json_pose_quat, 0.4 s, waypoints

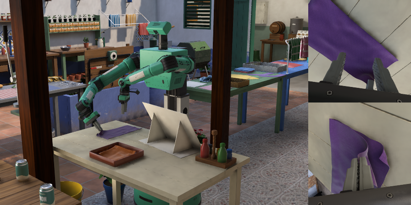R 659 -79 47, -25 57 -78, 31 -72 -63, 2. L 528 31 169, 3 -5 -100, 88 47 0, 47. Base. Camera 2434 1944 887, -74 -63 -24, -65 76 -1
{"right": {"position": [0.659, -0.079, 0.047], "rotation": [0.325, -0.923, -0.191, 0.071], "gripper": 0.002}, "left": {"position": [0.528, 0.031, 0.169], "rotation": [0.025, 0.514, 0.857, -0.017], "gripper": 0.047}, "base": [0.000, 0.000, 0.000]}

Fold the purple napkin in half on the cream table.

{"right": {"position": [0.659, -0.079, 0.043], "rotation": [0.323, -0.924, -0.193, 0.072], "gripper": 0.000}, "left": {"position": [0.528, 0.032, 0.168]}, "base": [0.000, 0.001, 0.000]}
